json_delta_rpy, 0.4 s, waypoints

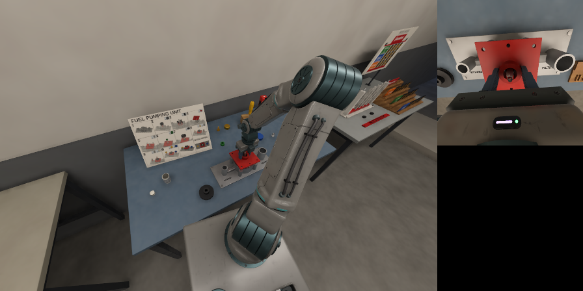R 433 -158 111, 2 -1 -100, 19 -98 1, 48. Base. Camera -1 127 759, 63 -19 -75, -29 -96 0

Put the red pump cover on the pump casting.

{"arm": {"position": {"x": -1.2, "y": 0.2, "z": -10.2}, "rotation": {"roll": 0.3, "pitch": -0.6, "yaw": 0.0}, "grip": 0.34}}
